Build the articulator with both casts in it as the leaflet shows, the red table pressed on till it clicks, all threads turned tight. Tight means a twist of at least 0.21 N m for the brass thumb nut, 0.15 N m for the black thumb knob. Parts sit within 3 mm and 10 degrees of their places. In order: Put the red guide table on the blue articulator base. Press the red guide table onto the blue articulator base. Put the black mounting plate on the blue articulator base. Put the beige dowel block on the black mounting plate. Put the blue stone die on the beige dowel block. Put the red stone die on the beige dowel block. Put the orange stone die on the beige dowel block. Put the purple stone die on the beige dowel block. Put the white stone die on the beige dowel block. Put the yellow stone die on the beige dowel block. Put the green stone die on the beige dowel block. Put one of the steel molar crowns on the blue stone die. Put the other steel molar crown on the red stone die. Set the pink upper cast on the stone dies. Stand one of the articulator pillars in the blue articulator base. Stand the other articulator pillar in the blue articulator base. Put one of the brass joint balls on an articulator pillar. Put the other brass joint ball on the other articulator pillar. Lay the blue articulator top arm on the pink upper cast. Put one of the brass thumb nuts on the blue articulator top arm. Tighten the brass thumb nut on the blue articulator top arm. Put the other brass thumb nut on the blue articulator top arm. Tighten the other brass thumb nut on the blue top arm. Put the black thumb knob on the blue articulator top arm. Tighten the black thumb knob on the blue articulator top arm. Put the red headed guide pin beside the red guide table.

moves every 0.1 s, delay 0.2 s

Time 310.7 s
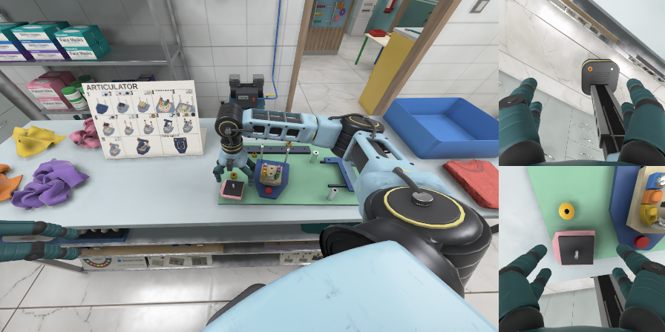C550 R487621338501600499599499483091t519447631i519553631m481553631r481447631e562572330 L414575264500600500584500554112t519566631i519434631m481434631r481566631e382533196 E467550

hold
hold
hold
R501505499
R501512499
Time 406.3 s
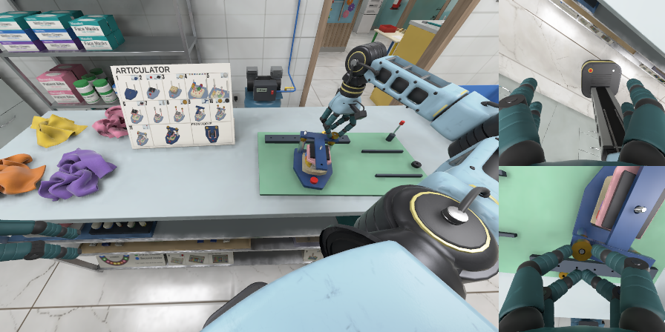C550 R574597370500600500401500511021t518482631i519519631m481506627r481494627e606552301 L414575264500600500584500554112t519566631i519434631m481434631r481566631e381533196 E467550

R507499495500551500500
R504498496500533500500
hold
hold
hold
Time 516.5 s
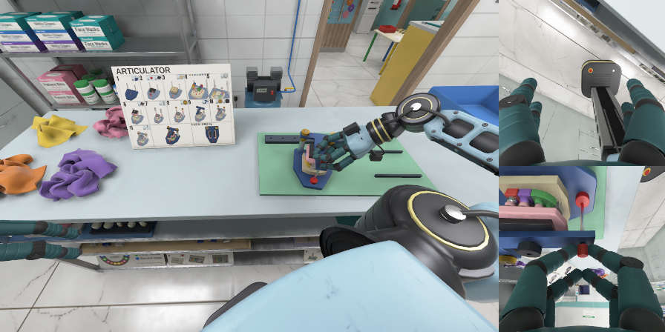C550 R552594336435575514479500402011t519488631i519515631m481508628r481493628e615551257 L414576264500600500584500554112t519566631i519434631m481434631r481566631e381533196 E467550

Rt500490500i500506500m500510502r500490502
Rt500491500i500502500m500508502r500491502
Rm500506501
hold
R500499499r500498501
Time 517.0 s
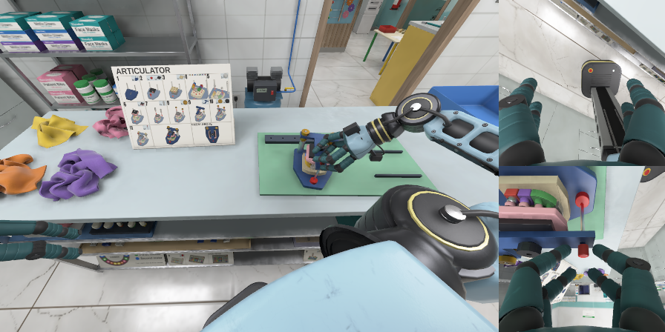C550 R552594336435575514479500402028t519477631i519521631m481518630r481482630e615551257 L414576264500600500584500554112t519566631i519434631m481434631r481566631e381533196 E467550

R500494499t500500501
R500488499t500502500
R500484499t500504500
R500484498
R500488498
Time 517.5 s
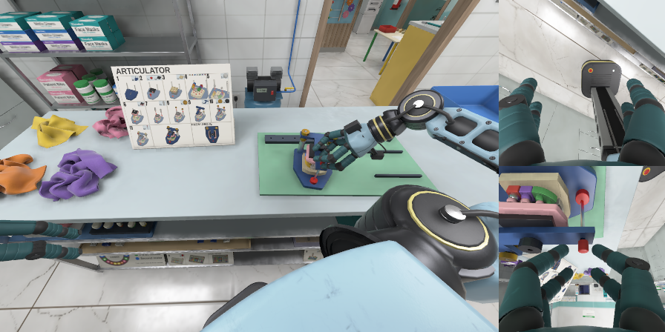C550 R552591336435575514479500402028t519477631i519521631m481520631r481479631e615550257 L414576264500600500584500554112t519566631i519434631m481434631r481566631e381533196 E467550

hold
hold
hold
R500492500t500494500i500506500m500507501r500494500
R502483500500500499500t500482500i500518500m500519501r500482500
R511472503499500495500t500479500i500522500m500522500r500478500
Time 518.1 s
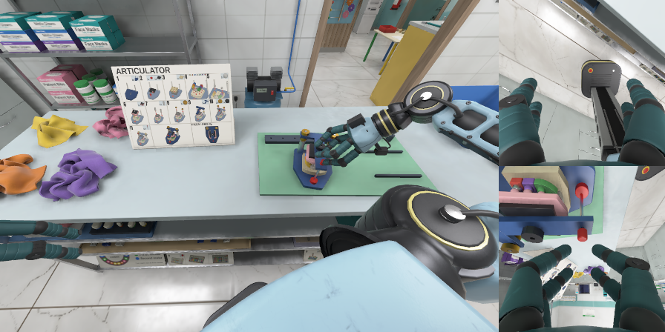C550 R552588336435575514479500402025t519479631i519521631m481520631r481479631e614550257 L414576264500600500584500554112t519566631i519434631m481434631r481566631e381533196 E467550

R522466506498500489500e501492513
R539472512496500481500t500492500
R552483517495500474500m500504500
R561492521494500469500
R563496522494500467500
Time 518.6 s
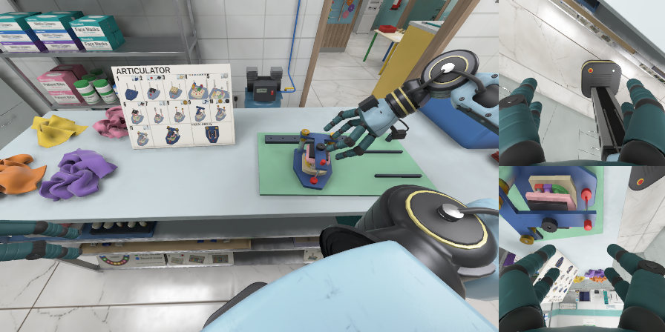C550 R562577339447584511479500402068t519458631i519542631m481542631r481458631e615545263 L414576264500600500584500554112t519566631i519434631m481434631r481566631e381533196 E467550

R561498520494500468500e495482530
R555498518494500471500e495487527
R544499513496500476500e496492521
R531499509497500483500
R518499504499501489500
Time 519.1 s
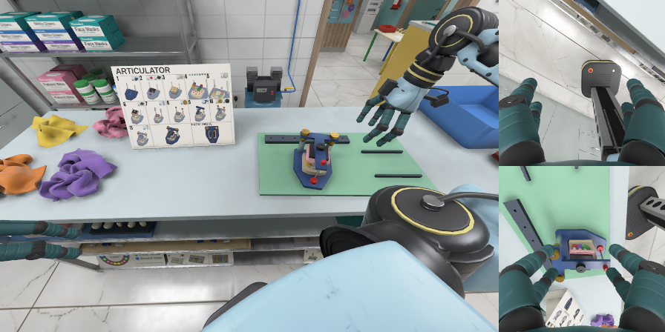C550 R588576347488599502480499402069t519457631i519543631m481543631r481457631e613538274 L414575264500600500584500554112t519566631i519434631m481434631r481566631e381533196 E467550

hold
hold
hold
hold
hold
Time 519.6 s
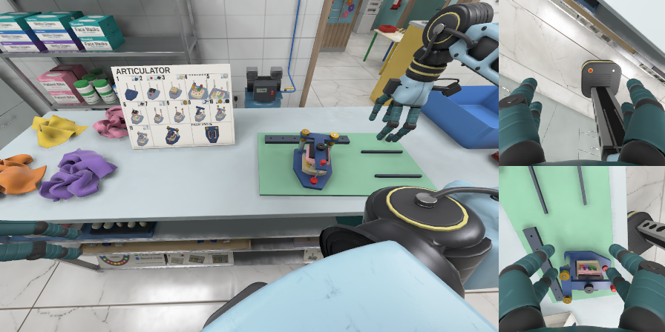C550 R595576349500600500479500402069t519457631i519543631m481543631r481457631e613537276 L414576264500600500584500554112t519566631i519434631m481434631r481566631e381533196 E467550

hold
hold
hold
hold
hold
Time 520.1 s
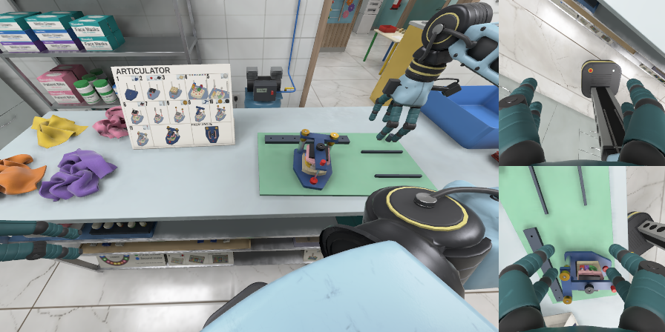C550 R595576349500600500479500402069t519457631i519543631m481543631r481457631e613537276 L414576264500600500584500554112t519566631i519434631m481434631r481566631e381533196 E467550

hold
hold
hold
hold
hold
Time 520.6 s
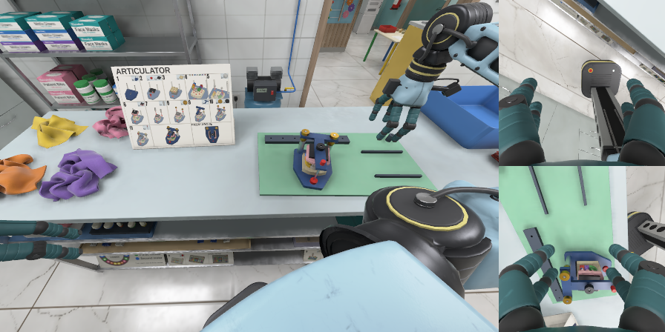C550 R595576349500600500479500402069t519457631i519543631m481543631r481457631e613537276 L414576264500600500584500554112t519566631i519434631m481434631r481566631e381533196 E467550

done
